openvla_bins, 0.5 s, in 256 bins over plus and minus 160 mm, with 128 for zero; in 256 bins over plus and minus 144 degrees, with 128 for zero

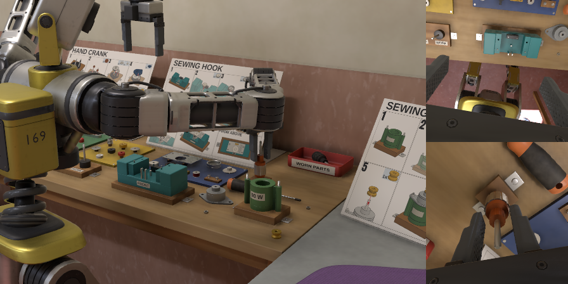R 128 36 1595, 0 95 31, -88 14 -45, 31. L -180 -240 1524, 0 95 31, 75 20 -63, 110. Base. Camera 608, 0 -95 -31

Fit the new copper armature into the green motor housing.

128 129 129 128 128 128 1 128 128 128 128 128 128 255 128 128 128
